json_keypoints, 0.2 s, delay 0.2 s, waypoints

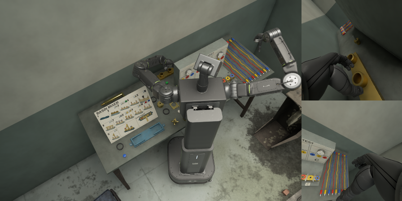R 391 -412 488, 0 0 -100, 100 0 0, 81, tips 13 -10 103, 18 89 104, 3 90 105, -11 90 102, -24 88 86. L 577 161 70, 0 0 -100, -57 82 0, 52, tips 13 -7 105, 19 -71 105, 5 -72 106, -8 -34 55, -18 -33 50. Base. Camera -735 220 1692, 52 6 -85, -2 -100 -8
{"right": {"points": [391.4, -412.6, 608.2, 340.7, -412.3, 488.4, 441.3, -412.2, 488.1], "thumb": [12.5, -10.3, 103.3], "index": [17.8, 89.0, 104.3], "middle": [3.3, 89.6, 105.3], "ring": [-10.5, 89.9, 102.2], "little": [-23.7, 87.8, 85.8]}, "left": {"points": [577.7, 160.9, 189.6, 556.8, 190.8, 69.8, 597.7, 131.5, 69.4], "thumb": [12.7, -6.8, 104.7], "index": [19.5, -71.2, 105.1], "middle": [5.2, -71.7, 105.5], "ring": [-8.0, -34.1, 55.2], "little": [-18.1, -32.9, 50.3]}, "base": [0.0, 0.0, 0.000]}

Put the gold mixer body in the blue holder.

{"right": {"points": [391.4, -412.4, 608.2, 340.8, -412.2, 488.3, 441.4, -412.1, 488.1]}, "left": {"points": [576.7, 162.2, 170.7, 556.5, 191.6, 50.7, 597.3, 133.0, 50.7], "thumb": [12.8, -7.4, 104.7], "index": [19.4, -72.0, 106.0], "middle": [5.1, -71.8, 105.5], "ring": [-8.1, -34.1, 55.3], "little": [-17.2, -32.5, 50.2]}, "base": [-0.3, 0.1, 0.000]}
